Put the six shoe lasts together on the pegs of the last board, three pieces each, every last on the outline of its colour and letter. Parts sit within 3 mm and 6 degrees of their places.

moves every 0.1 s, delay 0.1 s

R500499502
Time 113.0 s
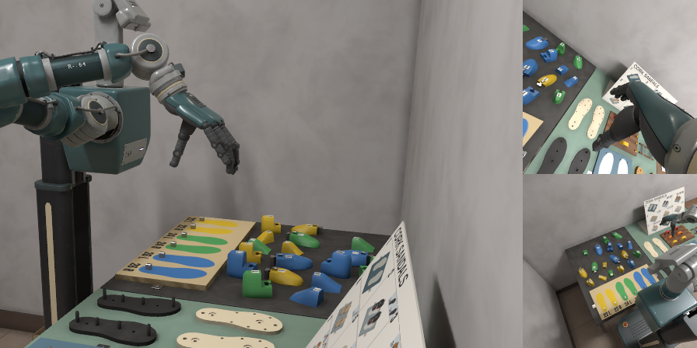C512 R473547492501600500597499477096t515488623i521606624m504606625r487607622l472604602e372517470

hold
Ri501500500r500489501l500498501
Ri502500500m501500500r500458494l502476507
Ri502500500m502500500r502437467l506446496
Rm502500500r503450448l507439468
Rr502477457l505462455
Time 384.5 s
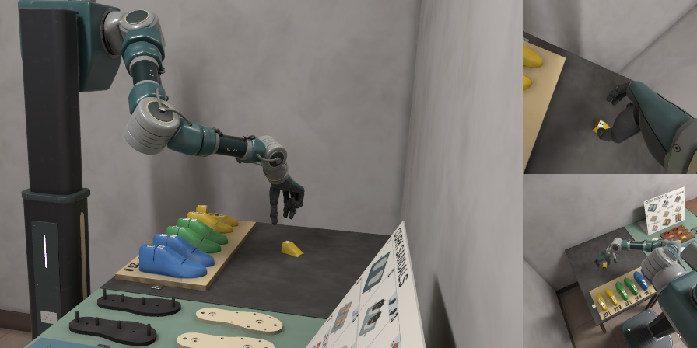C512 R520604593500600500557500582058t515510625i524583625m506583625r490540566l479539560e440535529

R513510487
R505511496
R500507501
R499503502
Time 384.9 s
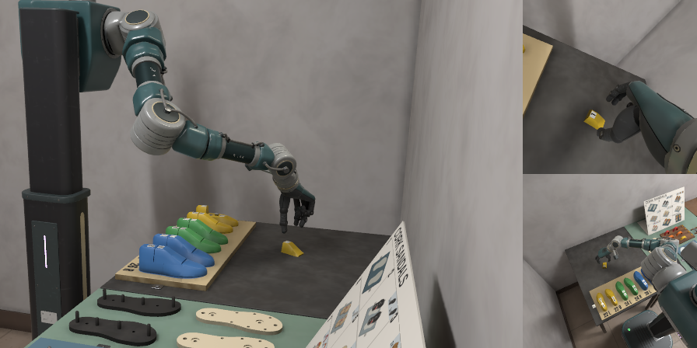C512 R525608588500600501560499580058t515510625i524583625m506583625r490540566l479539560e443536530

hold
R499500501500501500500
hold
hold
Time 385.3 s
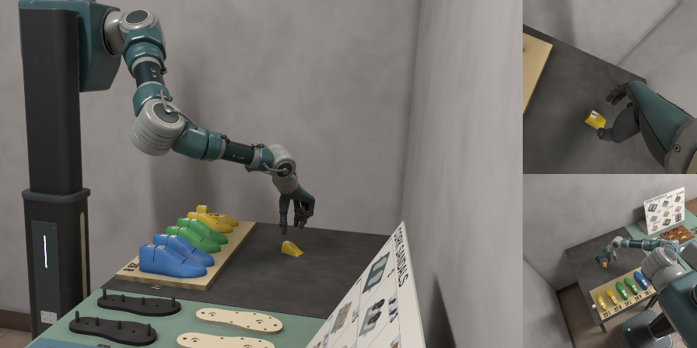C512 R525609588500600501560499580058t515510625i524583625m506583625r490540566l479539560e443536531

hold
hold
hold
R499499502
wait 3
R499510501t500505500i500495500m500495500
R500522501
R500529501499500499500i500495500m500495500
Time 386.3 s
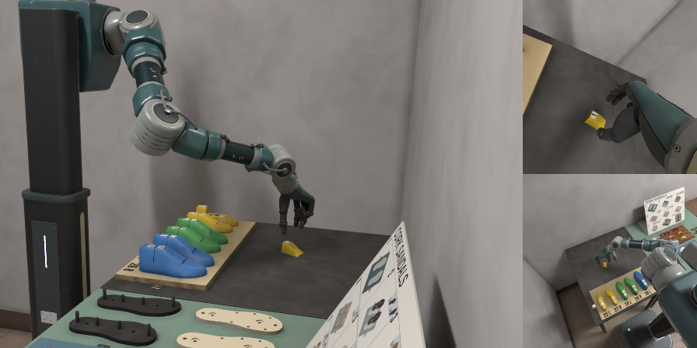C512 R525610588500600501560499580056t515511625i524582625m506583625r490540566l479539560e443537531

R500528501t500504500i500495500m500495500
R499523500t500504500
R499517501500500500500i500499500m500498500
R499509501t501511498i499495499m500495498r500500498l500500498
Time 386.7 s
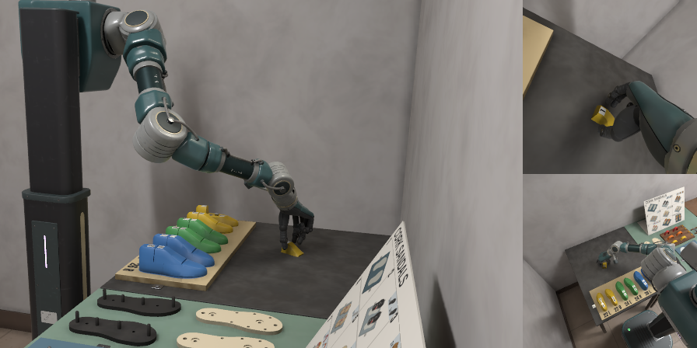C512 R525621588501600500560500580043t515517625i524575625m506576625r490540566l479539560e443541535

Rt500502500i500499500m500499500r500500499l500500499
Rt500499500r500500501l500500501
Rm500502501r500500501l500500501
Rt500502500i500498500m500498500
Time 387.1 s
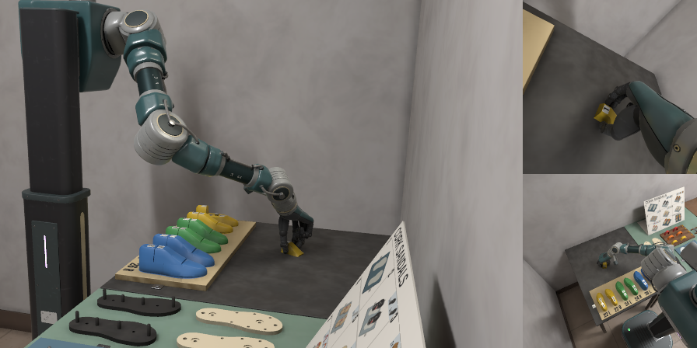C512 R525623588501600500560499580037t515521624i524573625m506574625r490540565l479539559e443542536

Rt500505500i500495500m500495500
hold
Rt500504500i500495500m500495500
Rt500504500i500495500m500495500
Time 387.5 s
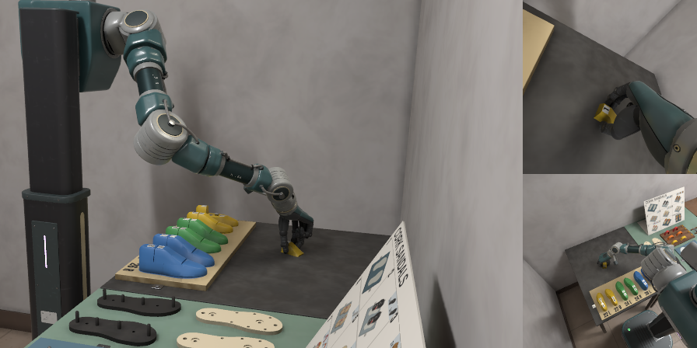C512 R525623588501600500560499580031t515524624i524570625m506570625r490540566l478539560e443542536

Ri500495500m500495500
Rt500503499i500499499m500499499
Rt501511497i499496499m500496498r500501498l501500498
Rt501519495i499493498m499493497r500500497
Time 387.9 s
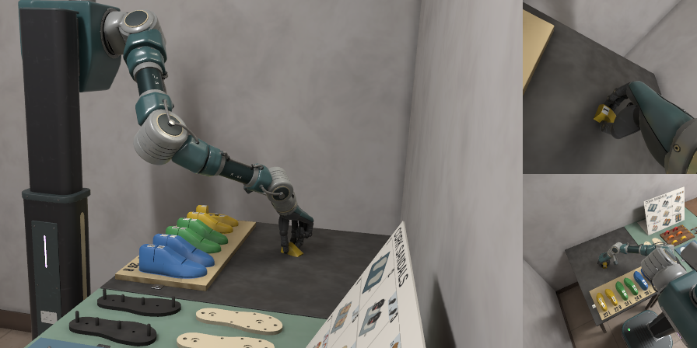C512 R525623588501600500560499580027t515525624i524567625m506567625r490540566l478539560e443542536

Rt502520495i499491498m499491497r500500497l501500497
R499498501i499490497r500500497
R499491501i499489497m500490496r500500497l501500497
R499481501t501519494r500500497
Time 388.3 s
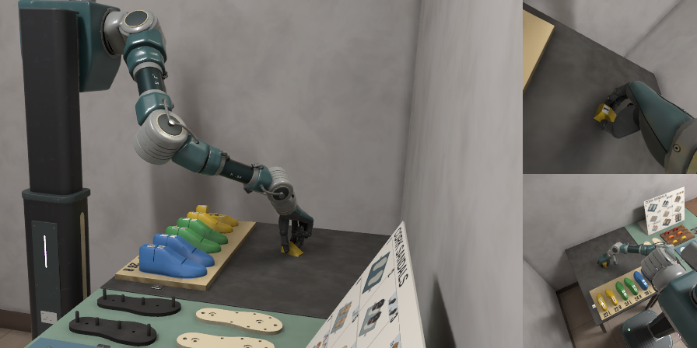C512 R525623588500600500560499580024t515527624i524567625m506567625r490540562l479539556e443542536

R497470503500499500500r500500497l500500498
R493464508500498500500m500490497r500501497l500500498
R482466518500496500500
R470473528500494500500t502519494r500501498l500501498
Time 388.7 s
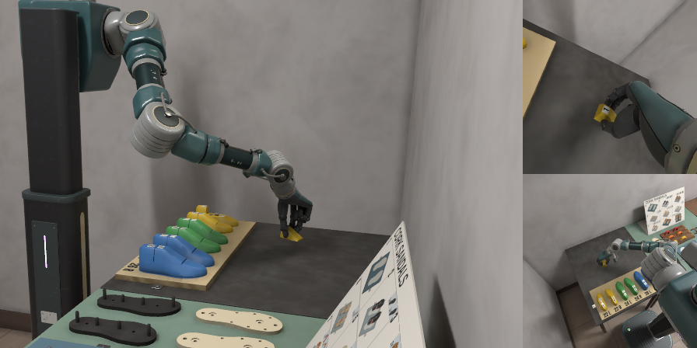C512 R523611590501600500559499581024t515527624i524566625m507567625r490540559l479539553e442538532

R462483535500492500500
R459492538500491500500
R459498539500491501500m499490496r499501499l500501499
R459500539500491501500e490512508
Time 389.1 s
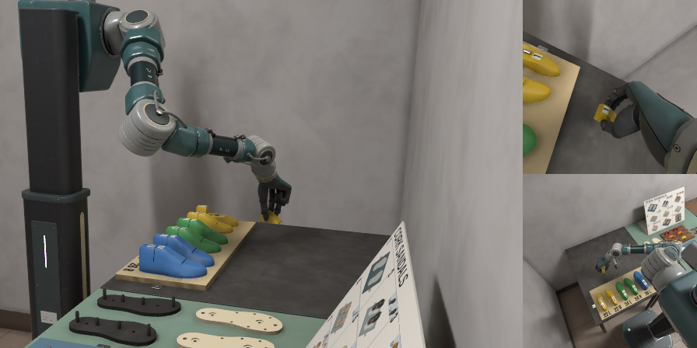C512 R508605604501600500549499587024t515527624i524566625m507567625r490541557l479540552e437536529

R458500540500490500500
R458500540500490500500r500501499l500501499
R458499539500491500500
R459500538500491500500
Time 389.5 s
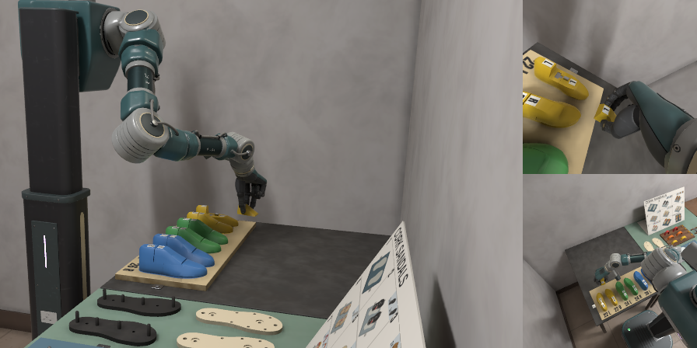C512 R491605619501600500537500593024t515527624i524566625m506567625r490542556l478541551e433541533

R459501538501491500500
R462502536501492501500
R467503531500493501500e493515516
R474505524500494500500e500510512
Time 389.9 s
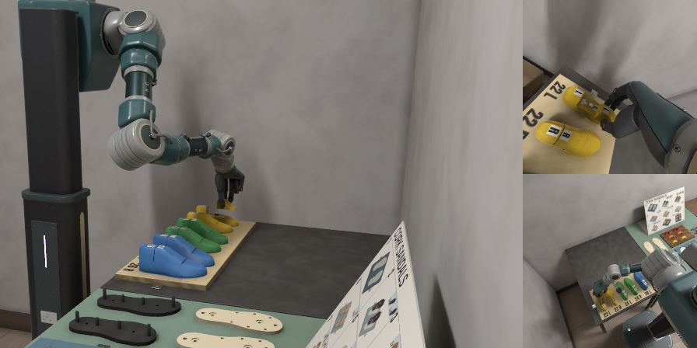C512 R475605634501600501526499597024t515527624i524566625m506567625r490542556l478542551e430547538

R484509515500496500500e503505506
R493512506e504502502
R498508502
R498503500
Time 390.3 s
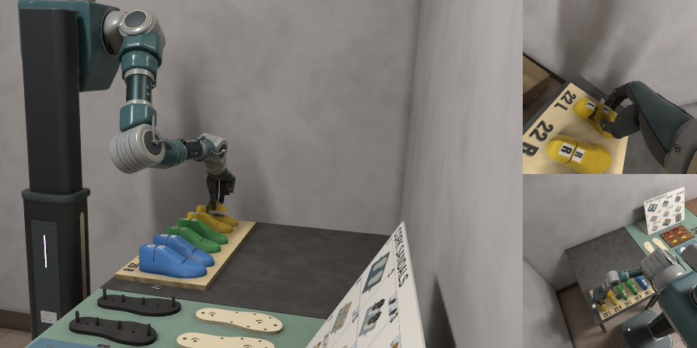C512 R469609639500600500522499598024t515527624i524566625m506567625r490542556l478542551e429551542

Rt503519494r500501500
R499500500
hold
hold
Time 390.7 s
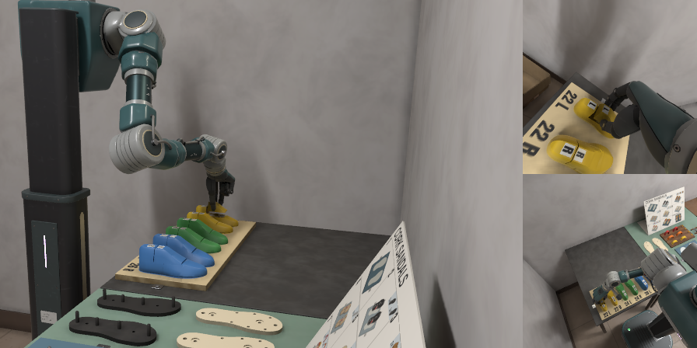C512 R469609639500600501522499598024t516527624i524567625m506566625r490543556l478542550e429551542

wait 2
R498500501
R496501502501500499500e500498498
R494502502501500498500e500498497
R496503501e502498497
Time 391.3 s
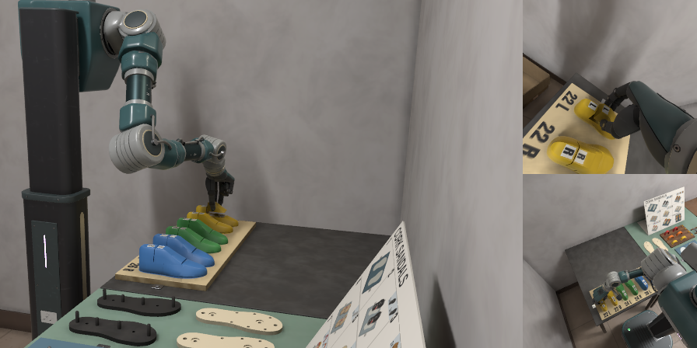C512 R468609640501600502522498598024t516527624i524567625m506566625r490543556l478542550e429550542

R498505501e504499499
R499506500e505498499
R499506500e505498499
R499506500500501500500e503500500
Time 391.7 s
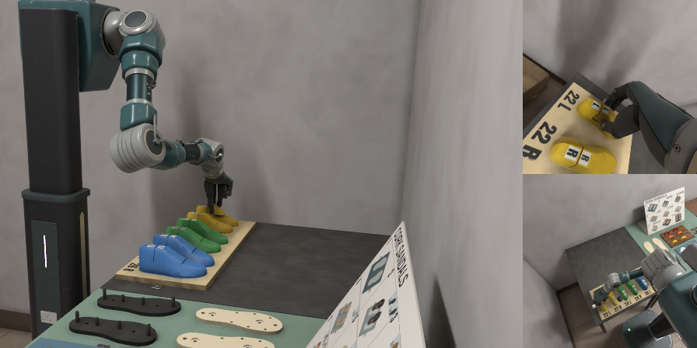C512 R468612640502600502522498598024t516527624i524567625m506566625r490543556l478542550e430550541

R499506501500502500500e499502502
R499504501
hold
hold
